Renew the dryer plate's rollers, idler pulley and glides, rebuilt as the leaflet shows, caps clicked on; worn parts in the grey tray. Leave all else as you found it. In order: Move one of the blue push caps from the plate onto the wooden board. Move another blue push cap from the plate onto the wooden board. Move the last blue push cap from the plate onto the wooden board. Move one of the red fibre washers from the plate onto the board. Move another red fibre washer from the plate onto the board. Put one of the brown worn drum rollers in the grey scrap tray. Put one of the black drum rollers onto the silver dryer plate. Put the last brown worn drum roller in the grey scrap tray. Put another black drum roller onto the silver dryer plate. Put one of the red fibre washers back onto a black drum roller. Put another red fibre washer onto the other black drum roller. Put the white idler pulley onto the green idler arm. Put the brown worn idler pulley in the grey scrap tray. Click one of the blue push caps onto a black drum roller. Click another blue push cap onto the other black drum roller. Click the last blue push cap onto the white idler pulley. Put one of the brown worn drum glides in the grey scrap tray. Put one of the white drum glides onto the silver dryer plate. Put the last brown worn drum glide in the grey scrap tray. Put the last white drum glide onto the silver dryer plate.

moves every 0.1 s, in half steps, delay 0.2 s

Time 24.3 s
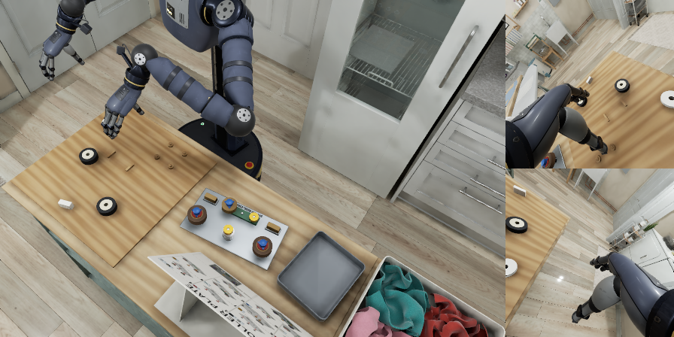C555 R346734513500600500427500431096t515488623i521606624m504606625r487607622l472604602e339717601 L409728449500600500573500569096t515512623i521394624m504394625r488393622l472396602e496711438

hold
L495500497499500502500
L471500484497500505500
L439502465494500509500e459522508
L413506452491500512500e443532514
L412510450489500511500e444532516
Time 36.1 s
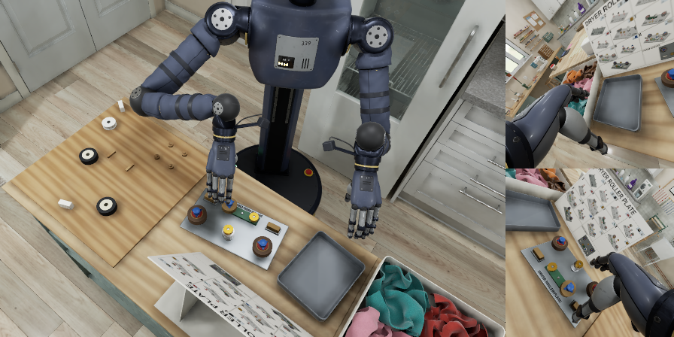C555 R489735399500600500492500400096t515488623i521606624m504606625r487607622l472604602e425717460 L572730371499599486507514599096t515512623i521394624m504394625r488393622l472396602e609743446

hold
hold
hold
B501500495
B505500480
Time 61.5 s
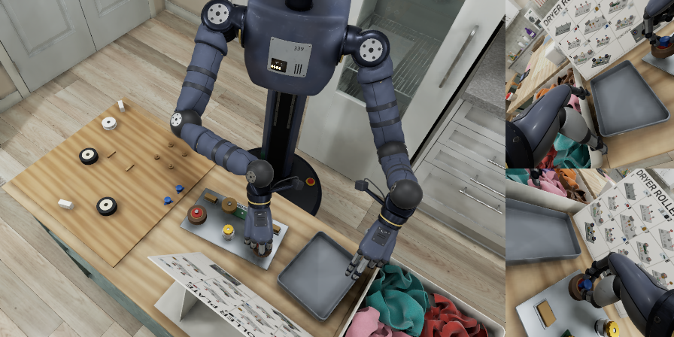C555 R515757363500600500505500400015t515530624i524560626m506561626r490540566l479539559e457723443 L580745349500600500554500584096t515512623i524395624m506394625r490460566l479461560e617738431

Rt504532486l501500497
R500496500t503532486i497483493m499485493r500500497l501501497
R500492500r500500497
R500488500t503533485i496482493l500500498
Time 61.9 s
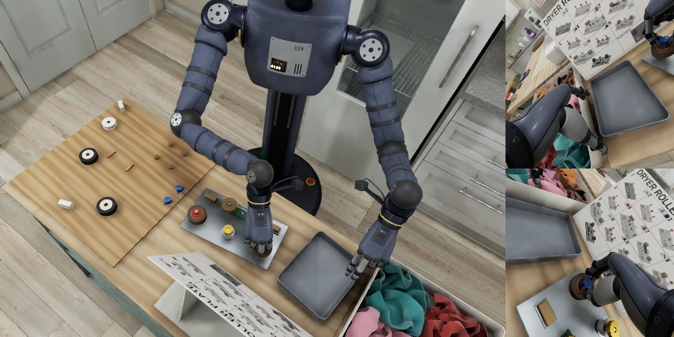C555 R515757364500600500505500400011t516533624i525560625m506559625r491540562l479539556e457723444 L580745349500600500554500584096t515512623i524395624m506394625r490460566l479461560e617738431

R501482498t504537481i495480491m500483491r500500497l500500498
R500480500t505540478i495480490m500481489l500500498
R500482500t505541477i496478490r500501497l500501498
R493478502i496477489m500480489l500501498
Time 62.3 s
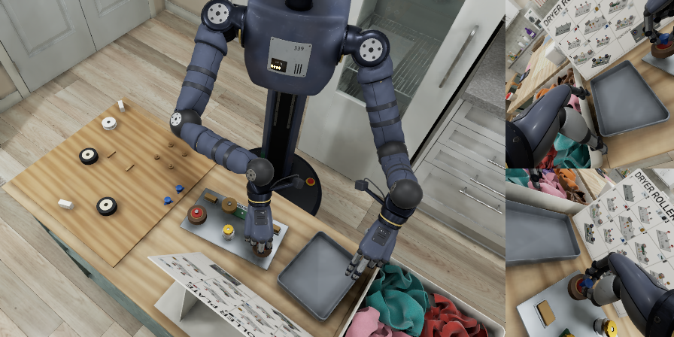C555 R515754363500600500505500400009t515535624i524559625m504558625r491540559l479540554e457723443 L580745349500600500554500584096t515512623i524395624m506394625r490460566l479461560e617738431

R482472506500504500500m499481489r499501498
R456476517500512500500t501540477i499474488r499501499
R429484527500518500500t501539478i494476489l500501499
R406494533500524500500
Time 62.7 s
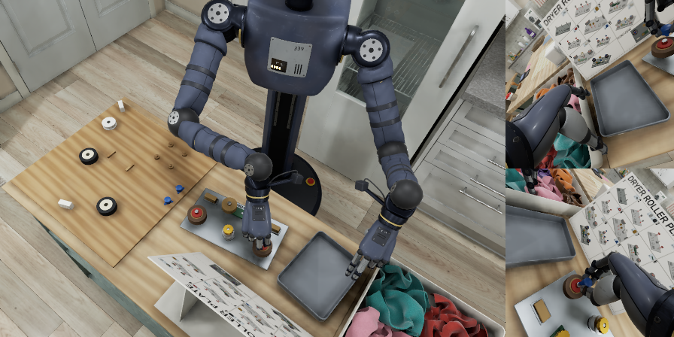C555 R511749365500600500501500400008t517535624i527559625m506558625r490541557l479541552e453721444 L580745349500600500554500584096t515512623i524395624m506394625r490460566l479461560e617738431

R397498537502528501500i493479490m498479489r500502499
R395500538502530501500e434504545
R397500539502530501500e436500547
R397500539500530500500t508539478i496478489m499477487e441500551
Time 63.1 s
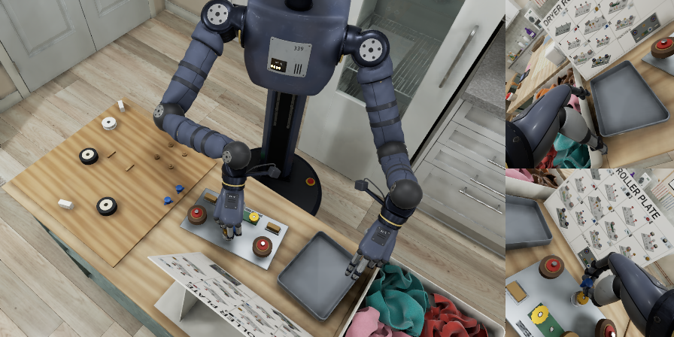C555 R490748373500600500481500402009t512535623i523559625m506560626r490543556l478542551e440723452 L579745349500600500554500584096t515512623i524395624m506394625r490460566l479461560e617738431

R397500539500528500500e445500552
R395500538502528501500e447496552
R395500536502530501500e451496553
R395502536502530501500t510538478i491480491e455494554
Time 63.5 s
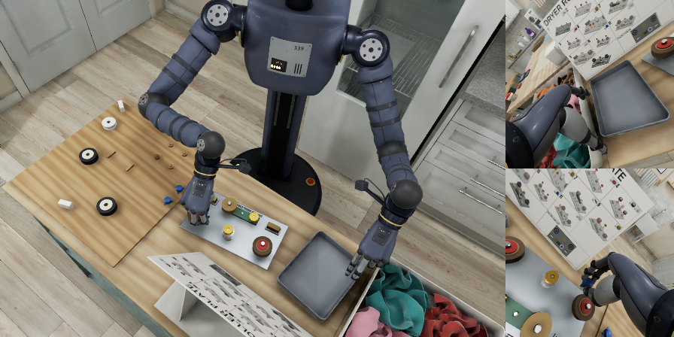C555 R470748380500600500463500407005t511538622i528557624m504558625r490543556l478542551e430723461 L580745349500600500554500584096t515512623i524395624m506394625r490460566l479461560e617738431

R397508537500530500500e456492555
R401522536499528502500i490482492e460494558
R410538534501524502500t509531484i490486494m501483491e469498556
R427556526502518501500t508526488i492486495m501485493e480504551
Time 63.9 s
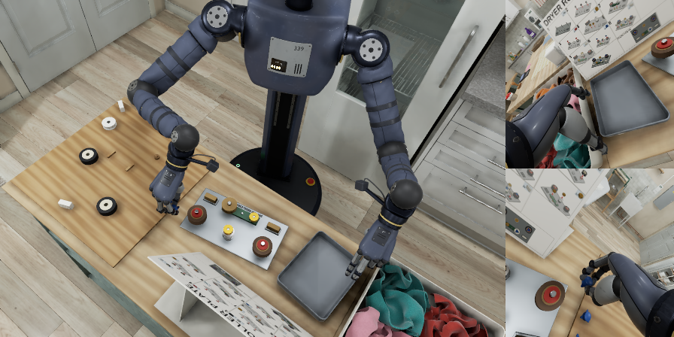C555 R446750389500600500441500419002t511540622i529557625m504557624r490543556l478542551e418722476 L580745349500600500554500584096t515512623i524395624m506394625r490460566l479461560e617738431

R447568519500514500500t505524489i496476491m503487493e489510541
R468562512500508500500
R484546506500504500500t504525488m501485491
R496534501
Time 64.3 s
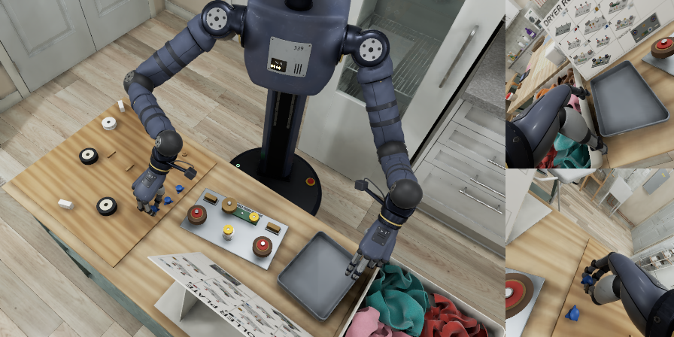C555 R433763393500600500433501426003t514541622i529563627m505556625r490543556l478542551e415723485 L579745349500600500554500584096t515512623i524395624m506394625r490460566l479461560e617738431

R500530500t503527487m499484491
R502518501t503528486i491476491
R502506501t504528485i491476490m500484490
Rt508530483m503483489
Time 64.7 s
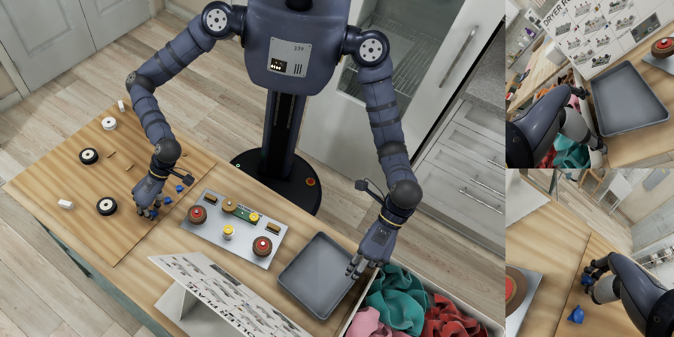C555 R433769393500600500433500426002t511542622i527561626m502556625r490543556l478542551e416725486 L580745349500600500554500584096t515512623i524395624m506394625r490460566l479461560e617738431

Rt510533480i493475489m504481488
Rt508527486i495480492m505485491
Rt502509497i497493498m501495498
R502504499500500500500t499498500i497501500m497499499
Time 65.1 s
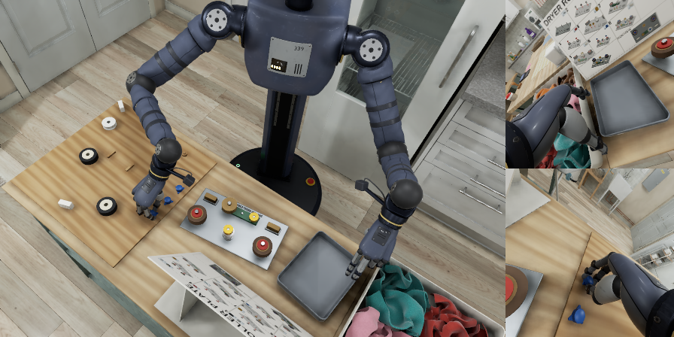C555 R433769394500600500433500426000t511543621i529560626m504556625r490543556l478542551e416725486 L579745349500600500554500584096t515512623i524395624m506394625r490460566l479461560e617738431

R500504500t499497501i499501500m497501500
Rt499497500i499503500m498503500
Rt500496500i499504500m498504500
Rt502486501i498510499m501514500r500498504l501498502
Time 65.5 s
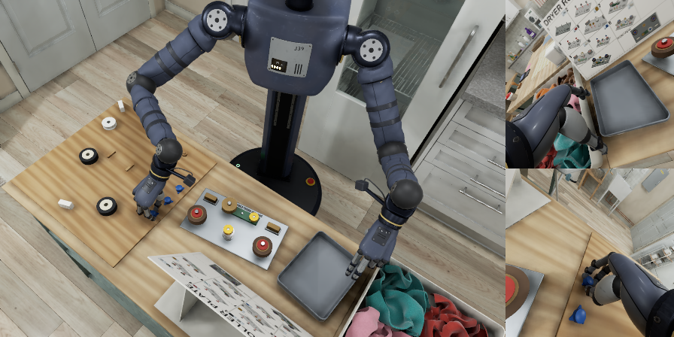C555 R433769393500600500433500426006t509539622i527564626m500557625r490543556l478542551e416725486 L580745349500600500554500584096t515512623i524395624m506394625r490460566l479461560e617738431

Rt504486502i498509499m504515500r500499504l501497503
Rt504489502i497507498m507514499r500498507l500499504
Rt503495501i496501499m507509499r500500504l500499503
R500496500i495496498m508506499r500500504
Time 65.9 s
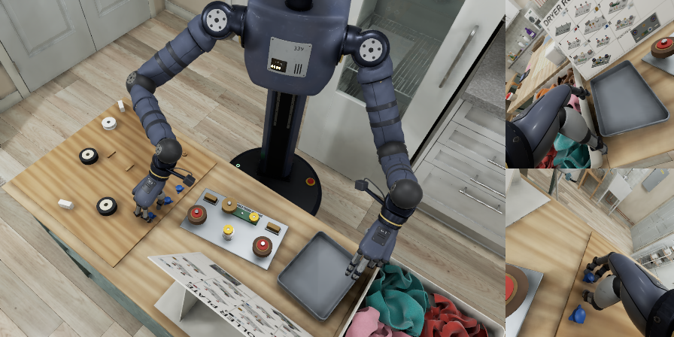C555 R433769393500600500433500426034t513526624i527577626m502572625r490541560l479539554e416725486 L580745349500600500554500584096t515512623i524395624m506394625r490460566l479461560e617738431

R500476500t502498500i494492499m507504500r500500502l500500502
R500454500i494489499m506504501r500500502l500500502
R500444500i496489500m503502502r500500502
R500450500i500497501m499496501l500500502
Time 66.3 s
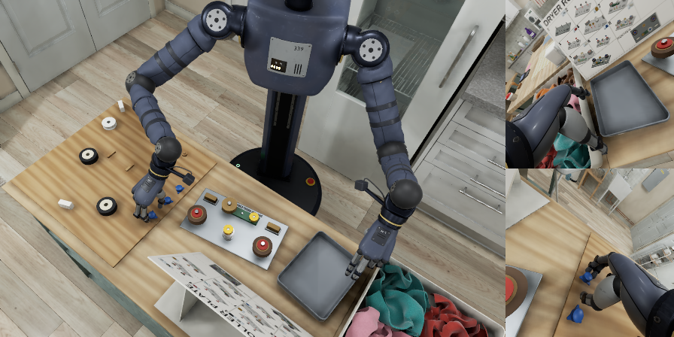C555 R433764394500600500433500426036t515523624i522573624m510576624r490541564l478539557e415724486 L579745349500600500554500584096t515512623i524395624m506394625r490460566l479461560e617738431

R500472500i501500501m497494501r500499501
R500490500l501500502
Ri502501500m498497500
hold
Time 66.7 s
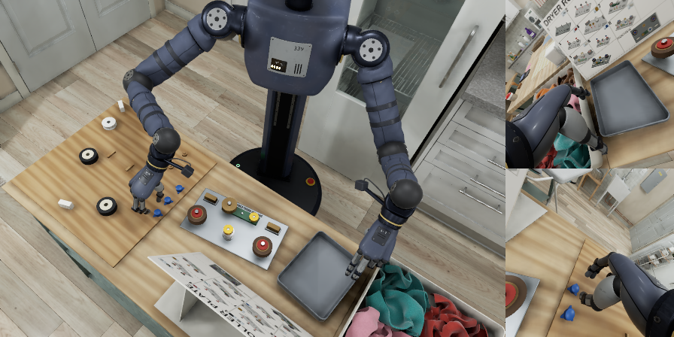C555 R433758394500600500433500426033t515523624i522570625m508572625r490541566l478539559e415722484 L580745349500600500554500584096t515512623i524395624m506394625r490460566l479461560e617738431

Rm499500500
Rt500496501i500505501m499496498
Rt499486502i497517502m498483487
Rt500474501i496526501m499474467
Rt500470498i495529497m500480461
